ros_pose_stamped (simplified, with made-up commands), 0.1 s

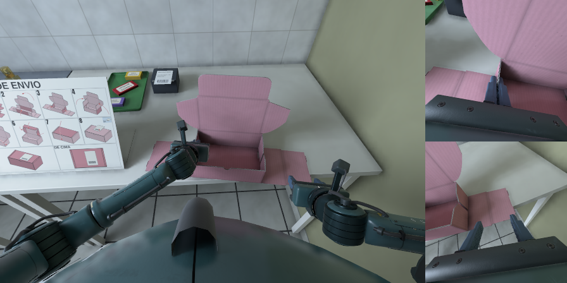R 364 -279 905, 74 -17 -65, -21 -98 2, 59. L 552 23 874, 80 -16 -57, -19 -98 0, 2. Base. Head -4 49. Camera 105 -5 1396, 65 -4 -76, -6 -100 0
right_pose: {position: {x: 0.3638, y: -0.2787, z: 0.9049}, orientation: {x: 0.904, y: -0.091, z: 0.415, w: 0.052}}
right_gripper: {position: 0.0595}
left_pose: {position: {x: 0.5518, y: 0.0233, z: 0.8737}, orientation: {x: 0.883, y: -0.083, z: 0.460, w: 0.046}}
left_gripper: {position: 0.0020}
base: {forward: 0.0000, left: 0.0000, turn_left: 0.000}
head: {pan: -0.064, tilt: 0.860}

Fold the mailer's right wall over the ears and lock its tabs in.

right_pose: {position: {x: 0.3419, y: -0.3163, z: 0.8713}, orientation: {x: 0.890, y: -0.084, z: 0.443, w: 0.058}}
left_pose: {position: {x: 0.5503, y: 0.0247, z: 0.8618}, orientation: {x: 0.887, y: -0.083, z: 0.451, w: 0.048}}
left_gripper: {position: 0.0002}
base: {forward: 0.0000, left: -0.0001, turn_left: 0.000}
head: {pan: -0.064, tilt: 0.858}
